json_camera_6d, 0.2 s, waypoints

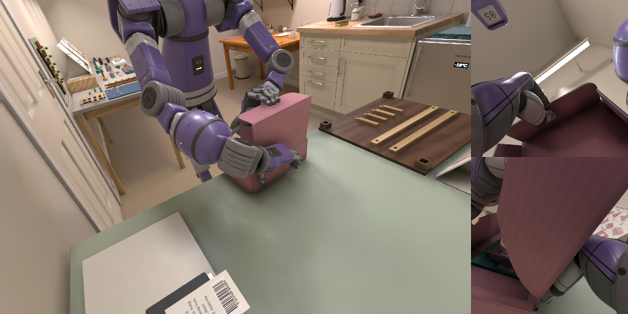R 118 38 682, 20 55 81, 80 -57 18, 83, tips 16 -3 125, 21 96 126, 4 96 125, -13 97 122. L 91 -137 637, 52 29 -80, 21 87 45, 0, tips 15 -42 123, 17 -53 125, 5 -54 127, -12 -54 123. Base. Camera 1261, -14 -82 -56
{"right": {"position": [0.118, 0.038, 0.682], "rotation": [-0.563, -0.614, 0.552, 0.801, -0.569, 0.184], "gripper": 0.083, "thumb": [0.016, -0.003, 0.125], "index": [0.021, 0.096, 0.126], "middle": [0.004, 0.096, 0.125], "ring": [-0.013, 0.097, 0.122]}, "left": {"position": [0.091, -0.137, 0.637], "rotation": [-0.829, 0.401, -0.389, 0.208, 0.868, 0.451], "gripper": 0.000, "thumb": [0.015, -0.042, 0.123], "index": [0.017, -0.053, 0.125], "middle": [0.005, -0.054, 0.127], "ring": [-0.012, -0.054, 0.123]}, "base": [0.000, 0.000, 0.000]}

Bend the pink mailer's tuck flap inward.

{"right": {"position": [0.118, 0.038, 0.683], "rotation": [-0.563, -0.615, 0.552, 0.802, -0.569, 0.184], "gripper": 0.083, "thumb": [0.017, -0.003, 0.124], "index": [0.021, 0.096, 0.126], "middle": [0.004, 0.096, 0.125], "ring": [-0.013, 0.097, 0.122]}, "left": {"position": [0.096, -0.127, 0.640], "rotation": [-0.830, 0.399, -0.390, 0.271, 0.899, 0.345], "gripper": 0.000, "thumb": [0.019, -0.070, 0.109], "index": [0.020, -0.037, 0.117], "middle": [0.005, -0.042, 0.121], "ring": [-0.011, -0.047, 0.120]}, "base": [0.000, 0.000, 0.000]}
